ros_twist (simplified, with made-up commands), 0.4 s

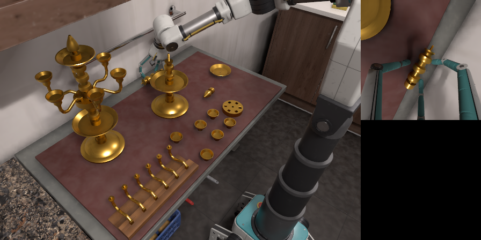R 756 50 38, 33 -1 -94, 94 -2 33, 68, tips 0 -40 199, 35 20 199, -35 21 199. Base. Camera -80 708 791, 50 -50 -70, -71 -71 1

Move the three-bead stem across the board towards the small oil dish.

twist: {linear: {x: -0.005, y: -0.001, z: 0.022}, angular: {x: 0.00, y: 0.00, z: 0.00}}
gripper: {position: 0.068}
thumb: {thumb_x: 0.000, thumb_y: 0.000, thumb_z: 0.000}
index: {index_x: 0.000, index_y: 0.000, index_z: 0.000}
middle: {middle_x: 0.000, middle_y: 0.000, middle_z: 0.000}
cmd_vel: {linear: {x: 0.000, y: 0.000}, angular: {z: 0.000}}
